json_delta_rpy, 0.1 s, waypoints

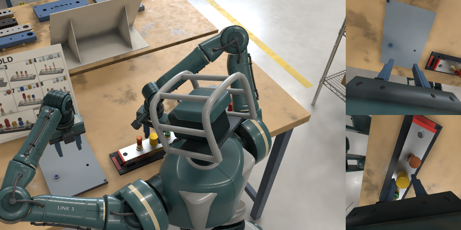R 304 -39 69, 0 0 -100, 92 40 0, 42. L 378 242 145, 1 0 -100, -19 -98 0, 50. Base. Camera -429 535 1138, 52 -47 -72, -64 -76 3

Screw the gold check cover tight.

{"right": {"position": {"x": -0.2, "y": 0.0, "z": -0.1}, "rotation": {"roll": 0.0, "pitch": 0.0, "yaw": 23.2}}, "left": {"position": {"x": -0.1, "y": -0.2, "z": 0.1}, "rotation": {"roll": 0.1, "pitch": -0.1, "yaw": 0.1}}, "base": {"forward": 0.1, "left": 0.1, "turn_left": 0.0}}
